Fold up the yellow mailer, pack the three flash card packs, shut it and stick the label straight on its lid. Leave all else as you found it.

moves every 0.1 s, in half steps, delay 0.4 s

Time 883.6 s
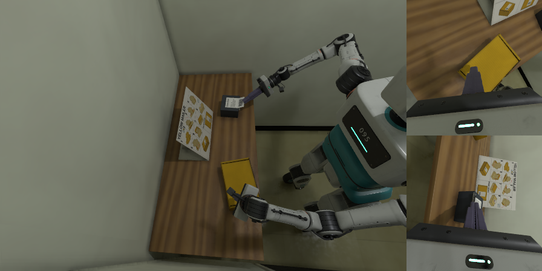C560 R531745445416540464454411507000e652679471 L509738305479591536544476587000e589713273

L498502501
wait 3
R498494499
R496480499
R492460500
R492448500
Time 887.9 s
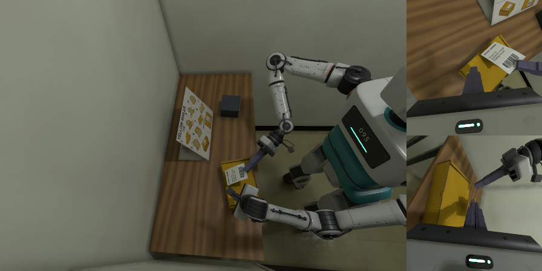C560 R522731332431541440454412493000e565674441 L509738305479591536544476587000e589713274

R514532504 L499502510
R512524503 L492506547
R510520503 L484510585
R506518502 L482512603
R506516502 L483512597
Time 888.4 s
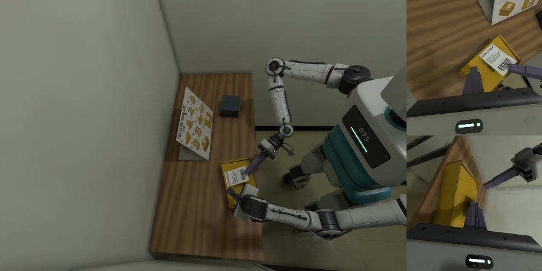C560 R525740332431541440453412493000e565680440 L508738306479591536544476587000e589712274

R504510501 L489506559
hold
hold
hold
hold
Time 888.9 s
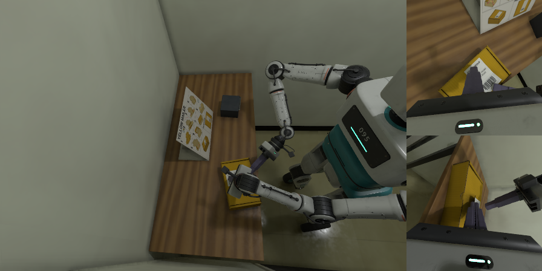C560 R527745332431541440453412493000e566683439 L504741329479591536544476587000e586709286

hold
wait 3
R507500498 L502506501
R512500495 L504514501
L504518501
L504518501
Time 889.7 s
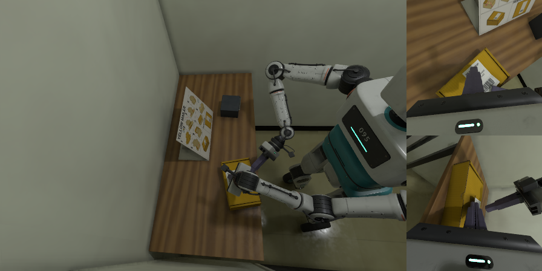C560 R527745332431541441453412493000e566683439 L504741329479591536544476587000e586709286

L502518501
L502518499
L502522499
R500500500500500500514 L500520500
L500512500
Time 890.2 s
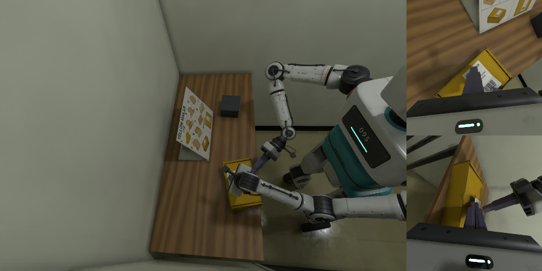C560 R528745332431541441453412493000e566684439 L505745329479591536544476587000e587711286

L500510500
hold
hold
hold
R498500499
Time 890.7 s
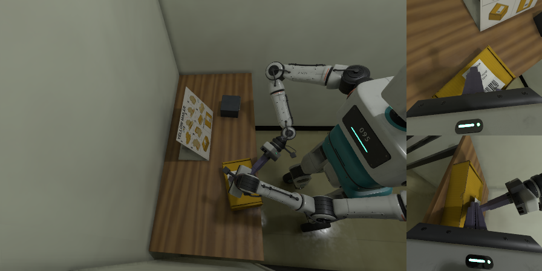C560 R528745332431541441453412493001e566684439 L506748329478591536544476587000e588712286

hold
R502498501
R514486508
R526476519e507484520
R525474546e525474548
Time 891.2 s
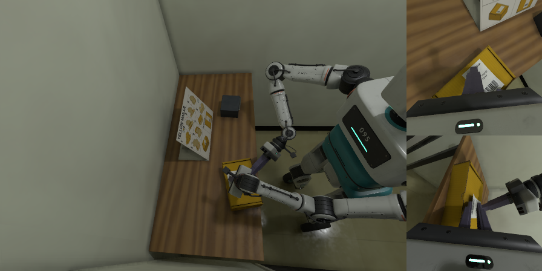C560 R529745332431541441453412493014e566684439 L506748329478591536544476587000e588712286

R516476574e549468573
R509478593
R505480600
R502482604
R502484598500500500540 L504506501
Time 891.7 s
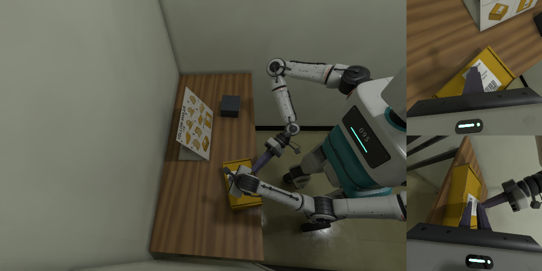C560 R534739342431541441453412493014e572679449 L506748329478591536544476587000e588712286

R501490560500500500540 L524490504
R499496520500500500540 L546474508e518520492
R500500500500500500540 L544484505e519522482
R500500500500500500538 L536508505e521522485
L522524504
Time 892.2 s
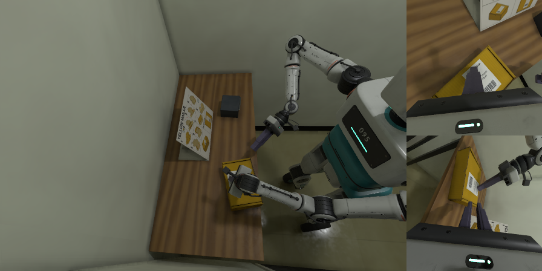C560 R535734366431541441453412493014e599670470 L508747329479591536544476587000e589714286

R498500499 L508526502
L500516500
L504506501
L524488504
L546472506
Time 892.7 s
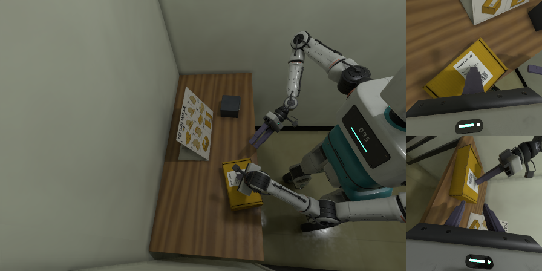C560 R535734367431541440453412493060e599670470 L516748330478591536544476587000e594719283

L546482506
L538508506
L519524505
L506528502
L500518500
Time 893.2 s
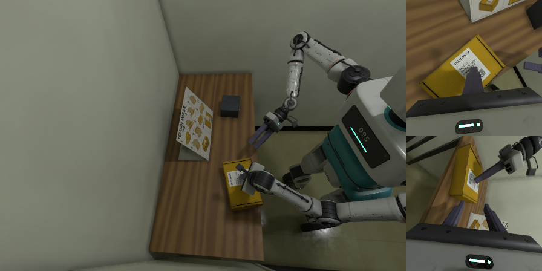C560 R535734366431541440453412493060e599670470 L522745331478591536544476587000e598722283

hold
hold
hold
hold
L498468491501500498540
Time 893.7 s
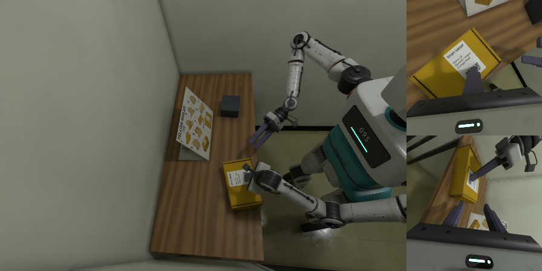C560 R535734366431541440453412493060e599670470 L525749332478591536544476587000e601724283

L494430482501500498540e465472485
L487414464500500500540e454460461
L482420444500500500540e454452438
L479422437500500500540e456444423
L481430439500500500540e462440424
L489458462500500500520e479462453
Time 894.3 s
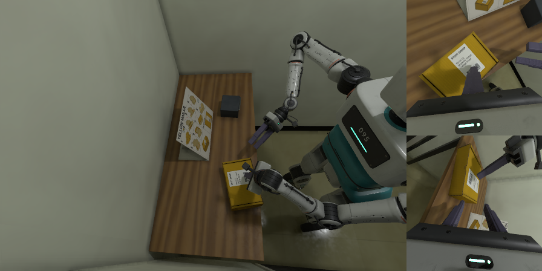C560 R535734366431541440453412493060e599670470 L524737328479591536543476587000e594719279

L497486489e494486484
hold
hold
hold
hold
